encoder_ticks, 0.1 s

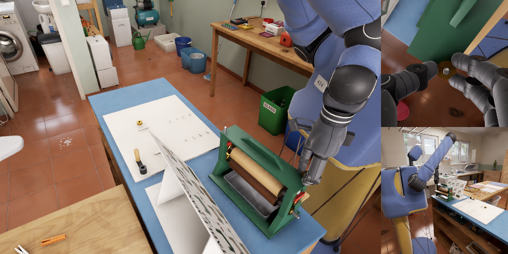R joints 138 -6 -102 117 -51 34 -10, 424 264 1108, 1 -1 -100, -65 -76 0, 15, tips 0 -20 176, 15 18 178, -15 17 178. Torso joints 644. Base. Camera 830 580 1595, -21 -75 -62, -96 27 0
3618,1975,887,3376,1465,2432,1936,15,0,-20,176,15,18,178,-15,17,178,644,0,0,2048

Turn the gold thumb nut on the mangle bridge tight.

3590,1979,912,3373,1420,2427,2208,1,0,-1,169,15,5,173,-15,4,173,644,0,0,2048
